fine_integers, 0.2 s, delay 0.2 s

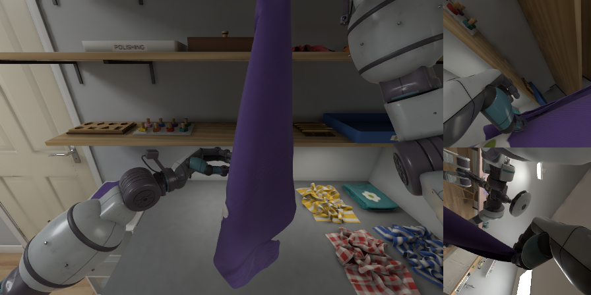R 559 -99 1660, -2 98 -20, -100 -2 0, 0, tips 21 48 154, 31 64 155, 7 62 153. L 631 -24 1257, -2 -100 -7, -100 2 1, 52, tips 21 -22 153, 30 -95 154, 6 -94 154. Base. Head 0 26. Camera 175 0 1529, 90 0 -43, 0 -100 0
55916,-9919,165953,-13718,13502,11178,0,2136,4768,15364,3089,6351,15526,712,6220,15325,63069,-2378,125747,12482,-12595,11581,5185,2149,-2207,15348,2996,-9453,15422,572,-9412,15406,0,0,0,0,4485

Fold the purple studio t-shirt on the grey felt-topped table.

55914,-9954,165997,-13716,13499,11180,0,2635,8726,13478,2779,3572,14189,681,5150,14815,63168,-3031,125728,12488,-12599,11584,5187,2083,-2121,15339,2999,-9455,15419,569,-9408,15409,0,15,1,0,4483
